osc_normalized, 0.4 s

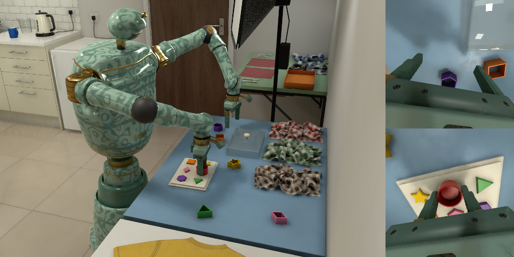R 469 -8 816, 0 0 -100, 25 -97 0, 49. L 394 438 840, 0 0 -100, 0 -100 0, 110. Base. Camera 1144 -1174 1638, -47 77 -43, 86 52 -2

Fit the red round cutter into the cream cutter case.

[-0.002, 0.000, 0.001, 0.000, 0.000, 0.000, -0.13, 0.000, 0.000, 0.000, 0.000, 0.000, 0.000, -1.00, 0.000, 0.000, 0.000]
